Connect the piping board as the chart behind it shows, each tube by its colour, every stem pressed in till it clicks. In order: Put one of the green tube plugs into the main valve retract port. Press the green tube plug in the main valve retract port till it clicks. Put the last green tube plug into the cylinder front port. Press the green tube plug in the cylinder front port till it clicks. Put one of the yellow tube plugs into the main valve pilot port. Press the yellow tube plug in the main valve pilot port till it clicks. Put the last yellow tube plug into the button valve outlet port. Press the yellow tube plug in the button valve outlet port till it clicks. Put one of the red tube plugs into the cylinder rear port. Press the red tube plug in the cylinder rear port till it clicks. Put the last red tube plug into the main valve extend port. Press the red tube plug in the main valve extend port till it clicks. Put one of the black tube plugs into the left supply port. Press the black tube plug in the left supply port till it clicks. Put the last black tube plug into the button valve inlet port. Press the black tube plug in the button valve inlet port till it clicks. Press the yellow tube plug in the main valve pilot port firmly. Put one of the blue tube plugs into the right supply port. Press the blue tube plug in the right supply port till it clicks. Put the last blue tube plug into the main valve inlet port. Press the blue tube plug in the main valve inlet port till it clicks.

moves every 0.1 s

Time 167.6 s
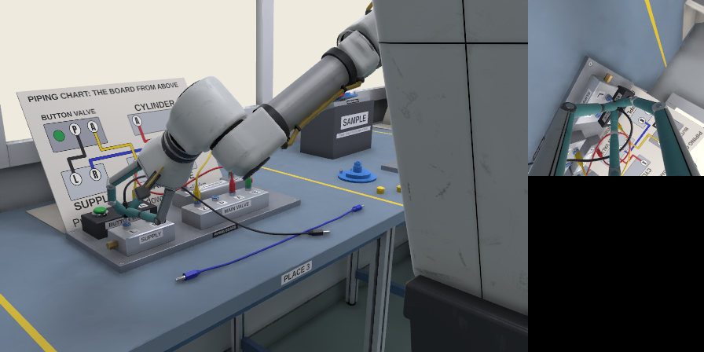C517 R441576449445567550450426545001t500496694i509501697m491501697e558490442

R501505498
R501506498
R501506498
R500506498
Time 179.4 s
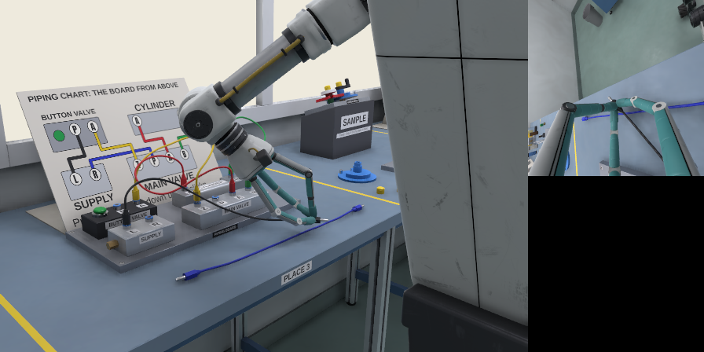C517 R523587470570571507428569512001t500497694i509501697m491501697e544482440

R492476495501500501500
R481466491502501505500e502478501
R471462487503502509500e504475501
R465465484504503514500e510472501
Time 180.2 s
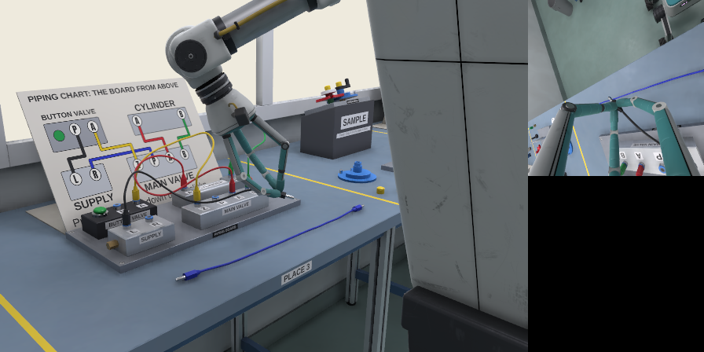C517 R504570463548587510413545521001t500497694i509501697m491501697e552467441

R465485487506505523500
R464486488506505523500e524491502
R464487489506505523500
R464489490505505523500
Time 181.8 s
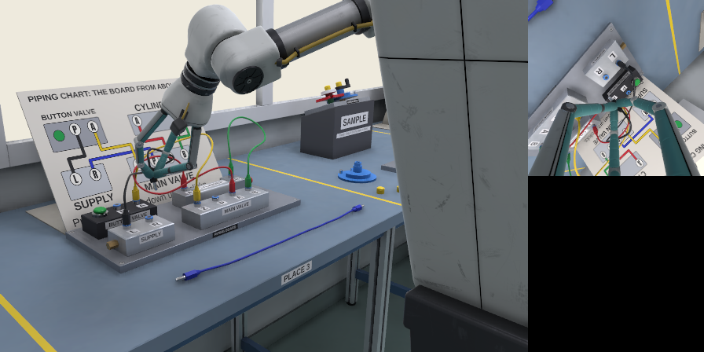C517 R450563464455582534427444539001t500497694i509502697m491501697e570480443

R456510517505504520500
R459513516504503514500
R465516514503501509500
R475516511
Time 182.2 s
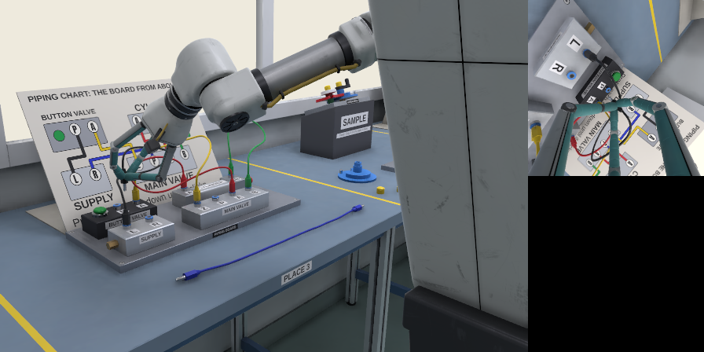C517 R433567471440569541442428539001t500497694i509502697m491501697e564491442

R485516506
R492511502
Rt500512496i474488488m526489488
hold
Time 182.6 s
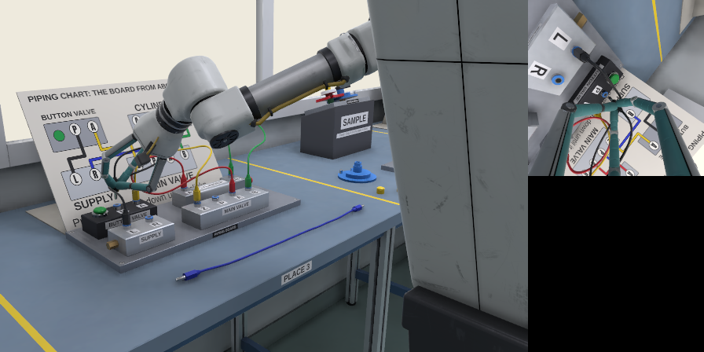C517 R429571473439568541444427538001t500497695i509501697m491501697e561495441

R500499499500500501500
hold
hold
Rt500513495i473488487m527489487
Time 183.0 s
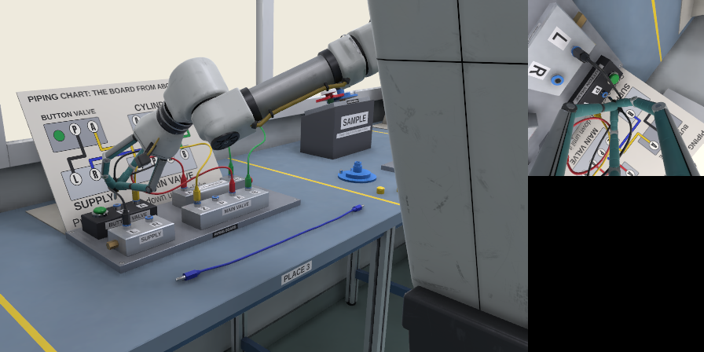C517 R429571473439567541444426538001t500497695i509502698m491501698e561496441

hold
hold
R500500499501500499500e497497500
R500502499503500498500
R499504498504500497500
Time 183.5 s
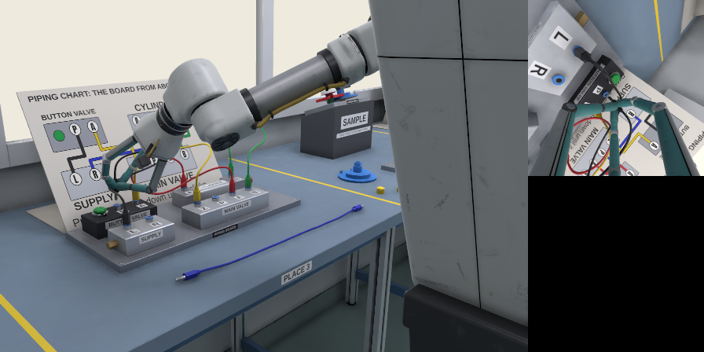C517 R430572473439568542443426537001t500497695i508502698m491501698e561495441

R499505498504500497500
R499505498
R500506499
R500506499
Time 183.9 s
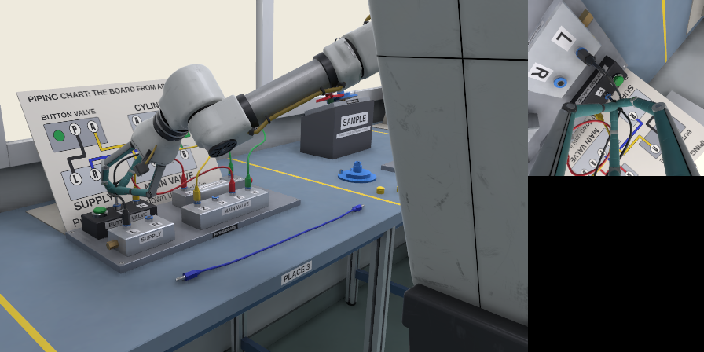C517 R429574473441568544442427535001t500497695i509502698m491501698e559496441

R501506499
R501506499
R501505498
R501506498
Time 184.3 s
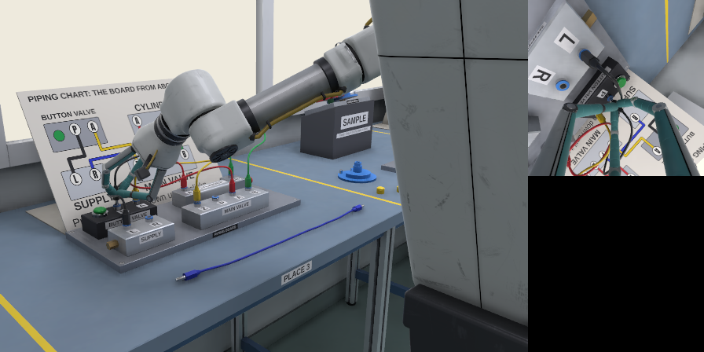C517 R430576473441567544442426535000t500498695i508503698m491502698e559498441

R500506498
R500506498
R500505498
hold
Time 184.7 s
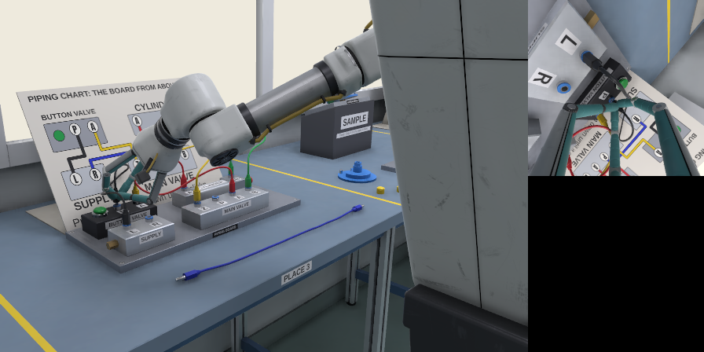C517 R430577473441567544442426534000t500499694i508503698m491502698e559499440

hold
hold
R500501499m528487487
R500499499499500498500t500506498i479490491m521490491
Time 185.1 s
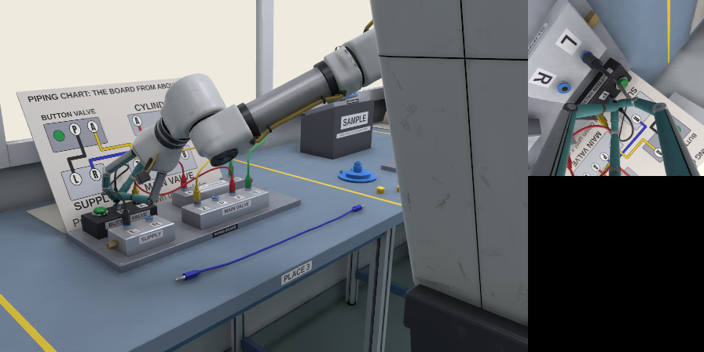C517 R430577473441567544442426534000t500499694i508503698m491502698e559499440

R498496500495500493500t500495502i493498497m508498497
R496493502490501488500t500487505i503504501m497505501
R494490503486501483500t500486505i505505502m496506502e466454500
R494488503485501481500t500492503i505505502m495507502e458453497
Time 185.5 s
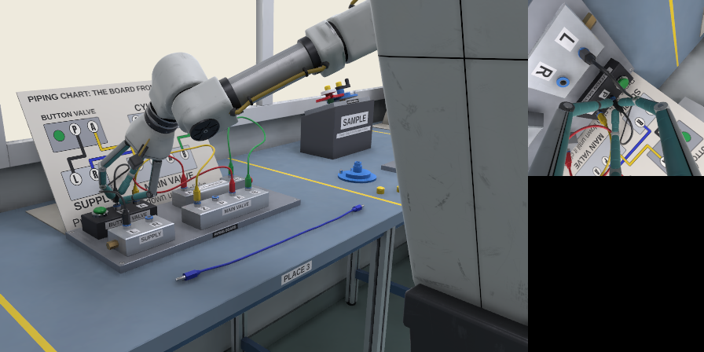C517 R429576474451579536433439542016t500485700i513506699m488506699e553491441

R493486503484500481500i503505501m496505501e456457492
R494488502485500482500m499501500
R495489499488500487500i499500500m500499500
hold
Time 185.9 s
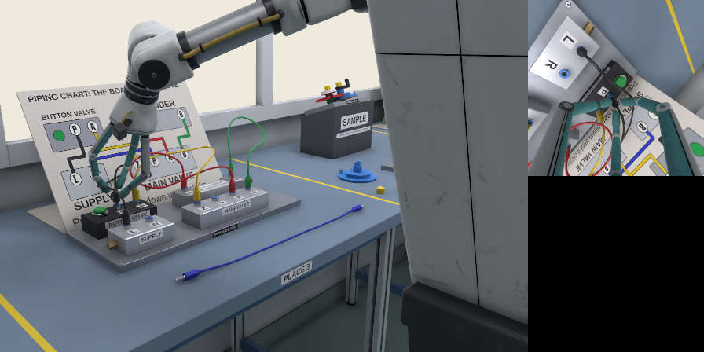C517 R428574474465591524424458550020t500485700i514509700m486509700e539479438

Rm501499500
Ri500499500
hold
hold
hold
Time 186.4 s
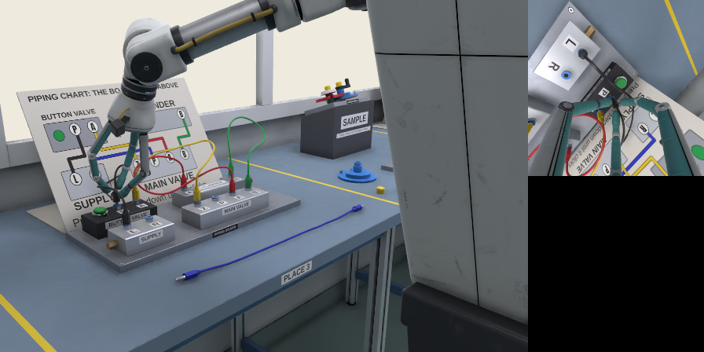C517 R428574474468592521423461551018t500485700i513508700m487508700e537478438

hold
Rt500506500i495497500m505497500
hold
Rt500506500i495497500m505497500
Rt500506500i495497500m505497500
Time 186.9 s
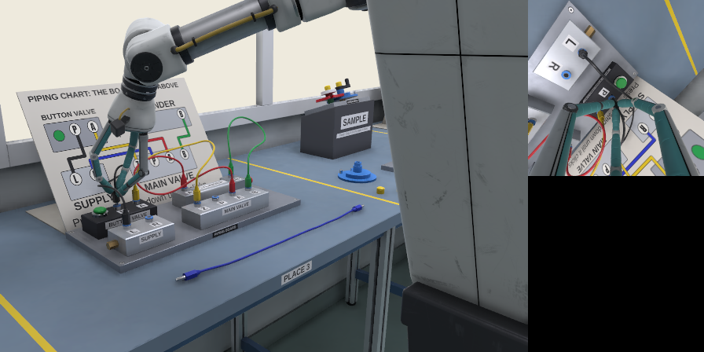C517 R428574474468592522423461551007t500491700i509505700m491505700e537478438

R500500499t500501499i495497499m501499499
R500503499t500505497i494496497m506496497
R500506499t500511495i487492493m514492493
R500508498t500513495i485491493m516491493
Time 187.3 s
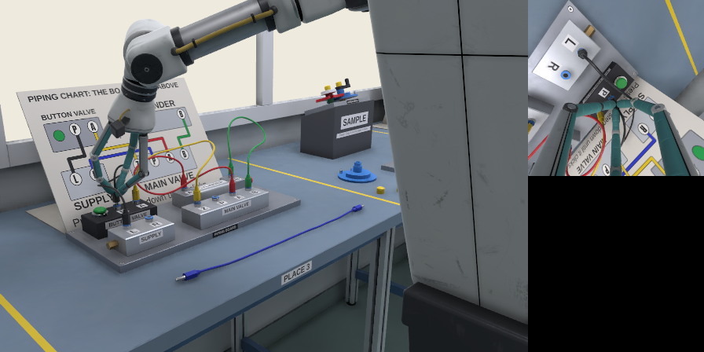C517 R428574474468592522423461551003t500493698i507504699m492505699e537479438

R500510498t500513495i483490492m518490492
R501512499t500514495i482489492m519489492
R501513499t500511496i485491493m517490493
R501514500t500505499i492494497m510494496
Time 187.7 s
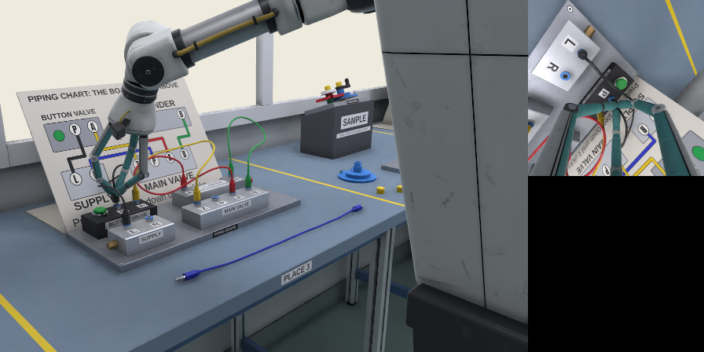C517 R428575474467592522424460551002t500495698i506505698m492506699e537479438

R501514500i492494497
R501515499499500498500
Rt500507498i490493497m511492496
R501515499t500508498i489492497m513491496
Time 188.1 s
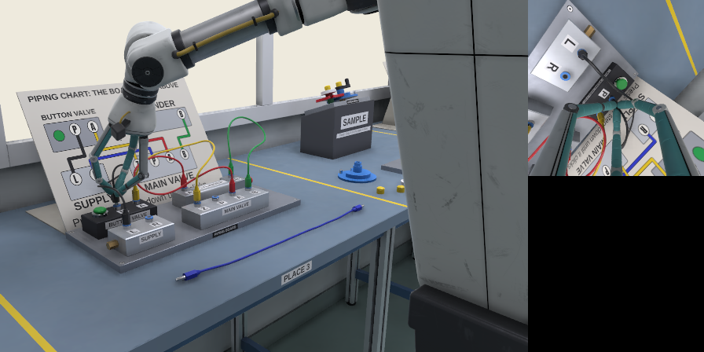C517 R428575474467592522423460551003t500495698i506506698m492507699e537480437

R502516499498500498500t500509497i488491496m514490495
Rt500509497i486490495m516489494
R502516499t500510496i485489494m517488493
Rt500511496i484488493m518487492
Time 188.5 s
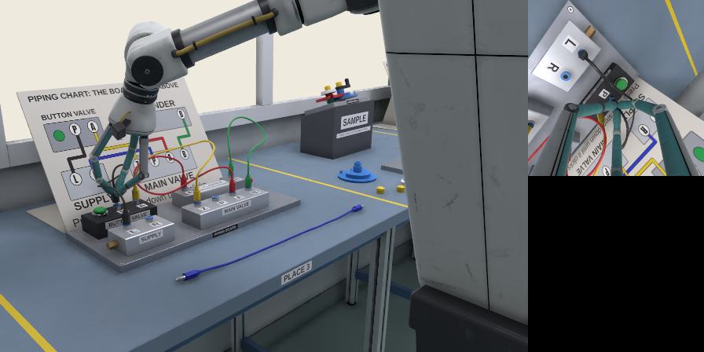C517 R428575473467592521423461551003t500496697i506506698m492507699e537480437

R502516498t500512496i482487493m519486492
Rt500513495i481486492m521486491
R502516498
hold
R503517498
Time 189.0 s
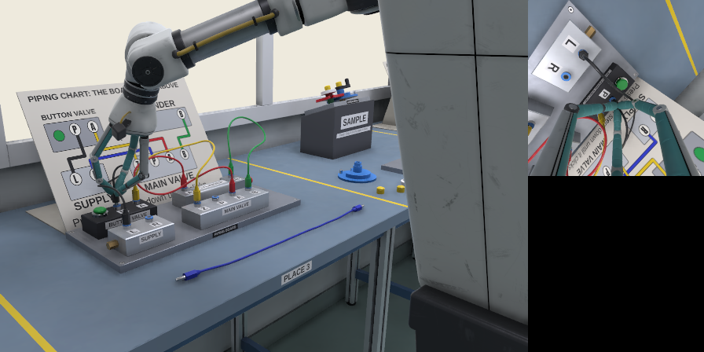C517 R429575473467592521423461551001t500497697i506507698m493507698e537480437

hold
hold
hold
hold
hold
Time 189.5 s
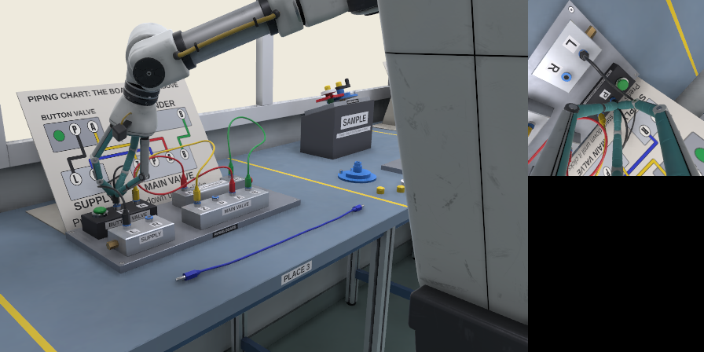C517 R429575473467592521423461551002t500497697i506507698m493507698e537480438

R500499499t500510496i483487493m517486492
R501498499t500501499i493493497m508492496
R500495499t500490503i504499501m497499500
R501494498t500487503i507503501m494502501
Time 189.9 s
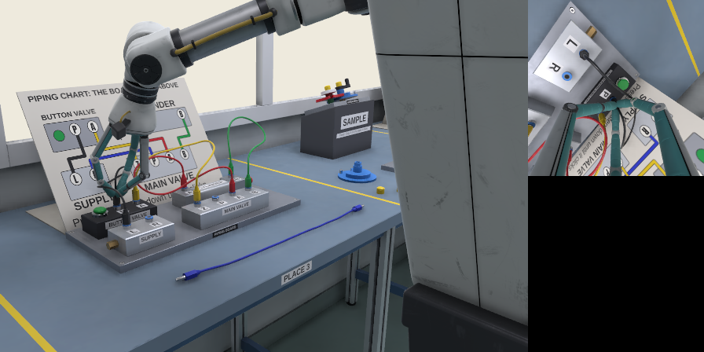C517 R429575473469593520423463551006t500492698i509504699m491505699e537480438

R501494498t500487503i507505501m494504501
R500494499t500495501
R500496499i501501500m499501500
R500497499t500501500
